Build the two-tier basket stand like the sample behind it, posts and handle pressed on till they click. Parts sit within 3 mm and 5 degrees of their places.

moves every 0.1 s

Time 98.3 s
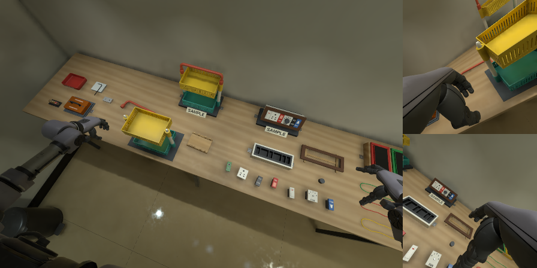C565 R643652270500600500535500594096t515488623i526605624m505606625r484606622l460602603e612614169 L378692340499600494474494404040t515481624i523426625m505425625r487425622l466425609e365609246 E520566

B501501499
B506506493
B516515481
L499499503 B527525467
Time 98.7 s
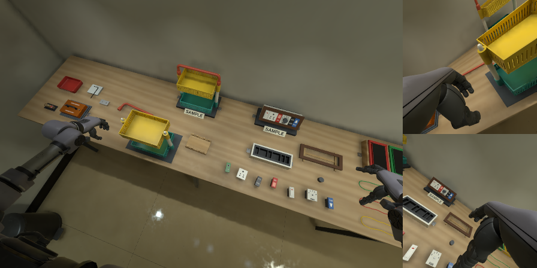C566 R643652270500600500535500594096t515488623i526605624m505606625r484606622l460602603e613613169 L378692340499600494474494404040t515481624i523426625m505425625r487425622l466425609e365609242 E520566

B536533456
B541538450
B543540448
B542538451
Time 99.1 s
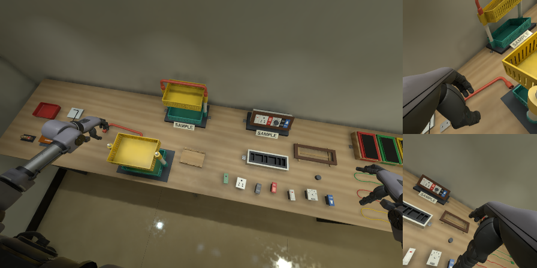C565 R642652270500600501535500594096t515488623i526605624m505606625r484606622l460602603e614613168 L378692341499600494474494404040t515481624i523426625m505425625r487425622l466425609e366609241 E520566

B535532458
B526524468
B515514481
hold
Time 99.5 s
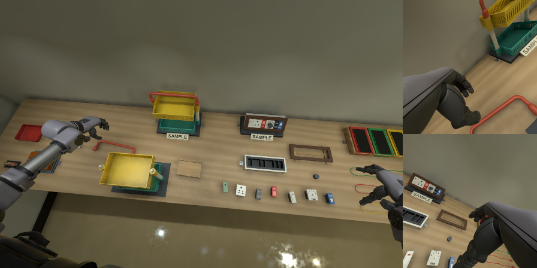C565 R642652271500600501535500594096t515488623i526605624m505606625r484606622l460602603e612614169 L378691341499600494474494404040t515481624i523426625m505425625r487425622l466425609e366609246 E520566

hold
hold
hold
hold
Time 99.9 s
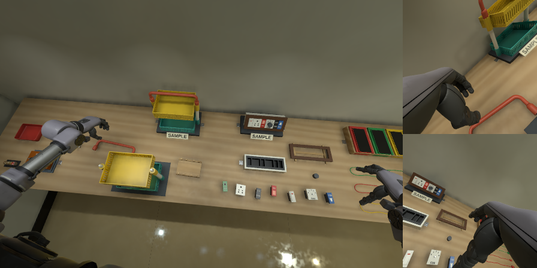C565 R642652270500600500535500594096t515488623i526605624m505606625r484606622l460602603e612614169 L378692341499600494474494404040t515481624i523426625m505425625r487425622l466425609e365609246 E520566

hold
L501507500
L501515500
L503526499
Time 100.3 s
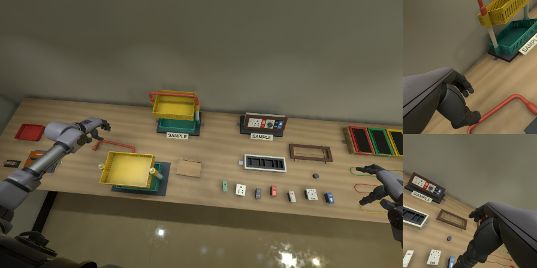C565 R642652270500600500535500594096t515488623i526605624m505606625r484606622l460602603e612614169 L378696341499600494474494404040t515481624i523426625m505425625r487425622l466425609e368613245 E520566

L502533499
L501538500
L498539501
L498535501
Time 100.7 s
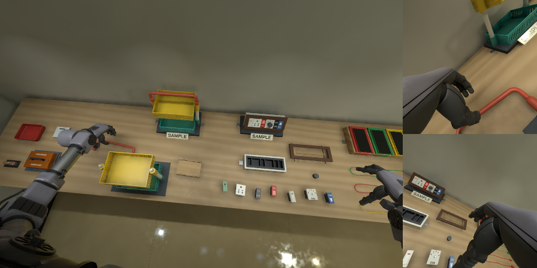C565 R643652270500600500535500594096t515488623i526605624m505606625r484606622l460602603e612614169 L379711341499600494474494404040t515481624i523426625m505425625r487425622l466425609e379626247 E520566

L499528500
L500521500
L500513500
hold
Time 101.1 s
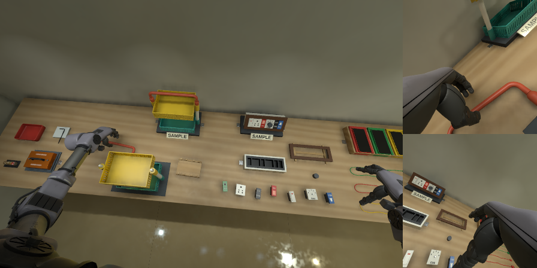C565 R642652270500600500535500594096t515488623i526605624m505606625r484606622l460602603e612614169 L378719341499600494474494404040t515481624i523426625m505425625r487425622l466425609e386631251 E520566

L500502500
hold
L500500500
hold
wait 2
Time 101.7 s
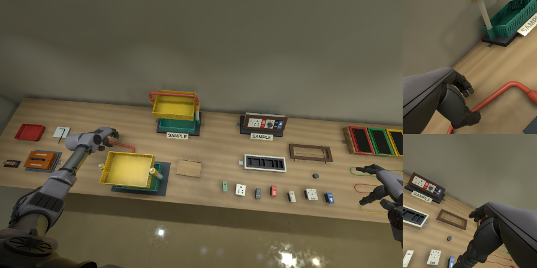C565 R642652270500600500535500594096t515488623i526605624m505606625r484606622l460602603e612614169 L378719341499600494474494404040t515481624i523426625m505425625r487425622l466425609e386631251 E520566

L500507500t500498500i500502500m500502500r500502500l501503500
L500515500t500495500i500505500m500505500r500505500l501505500
L500520500
L500522500t500497500i500502500m500501500
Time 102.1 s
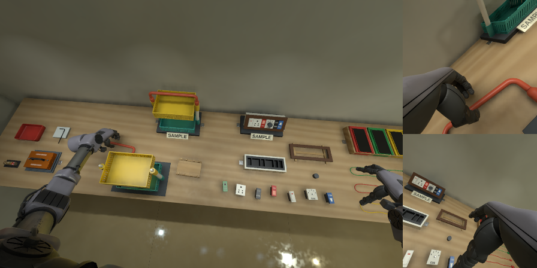C565 R643652270500600500535500594096t515488623i526605624m505606625r484606622l460602603e612614169 L378725341499600494474494404033t515477624i523430625m505429625r487429622l467429609e390633254 E520566

L500519500t500491499i500505499m500502499
L500513500t500499500i500501500m500501500
L499506500t500496499i500503499m500503499
Lt500504501i500497501m500499501
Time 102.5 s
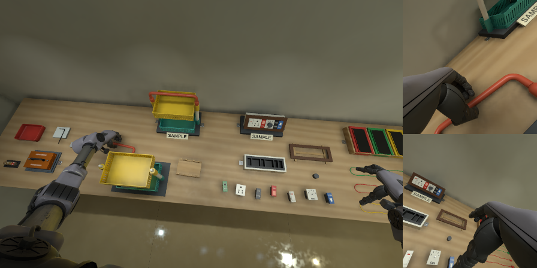C565 R642652270500600500535500594096t515488623i526605624m505606625r484606622l460602603e612614169 L379730341499600494473494404025t515473624i522434624m505432624r487430622l467430609e394634259 E520566

L499503497t500499501i500500501m500501501r500504500l501503500
Lt500498501i500501501m500503501r500505500l501505500
Lt500495500i500502501m500504501r500505500
Lt500495500i500503501m500504501r500505500l501504500
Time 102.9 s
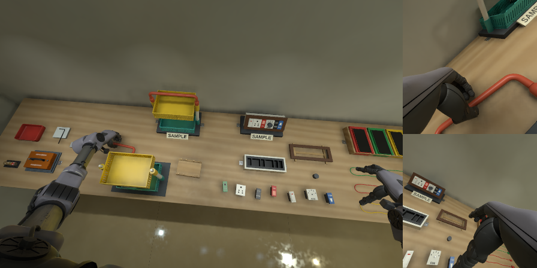C565 R642652270500600500535500594096t515488623i526605624m505606625r484606622l460602603e612614169 L379730341499600495473495404022t515472625i522435625m505434625r488434622l468433609e394634258 E520566

Lt500495500i500504500m500505500r500505500l501504500
Lt500495500i500505500m500505500r500505500l501504500
Lt500495500i499506500m500506500r500505500l501504500
Lt500495500m500505500r500505500l501504500
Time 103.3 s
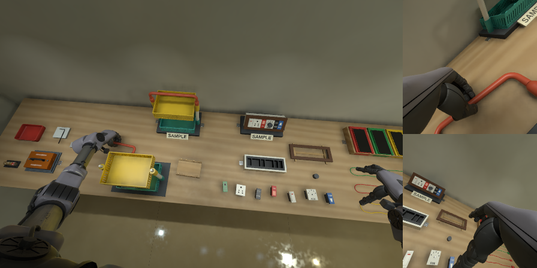C565 R642652271500600500535500594096t515488623i526605624m505606625r484606622l460602603e612614169 L379729342499600495473495404012t515466625i522439626m505440626r488441622l469439609e394634258 E520566

Lt500500499i499507499m500500499r500506500
Lt500495498i500504498m500502498r501506500l501505500
Lt501486495i499507497m500504498r500502499l501506500
Lt502478492i499509496m500506498r500503499
